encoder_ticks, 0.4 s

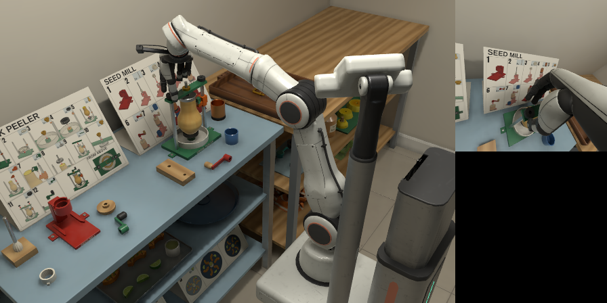R joints -1 13 70 -43 77 26, 718 -38 247, 9 9 -99, 76 -65 1, 42, tips 1 32 175, 33 95 178, 9 96 178, -14 57 93, -30 55 84. Torso joints 334. Base. Camera -325 853 985, 53 -60 -59, -77 -64 -4
2036,2193,2844,1559,2922,2345,42,1,32,175,33,95,178,9,96,178,-14,57,93,-30,55,84,334,0,0,2048

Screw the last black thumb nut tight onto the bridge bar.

2049,2150,2886,1568,2917,2334,37,21,37,177,34,95,179,9,95,177,-14,57,93,-29,55,84,334,0,0,2048
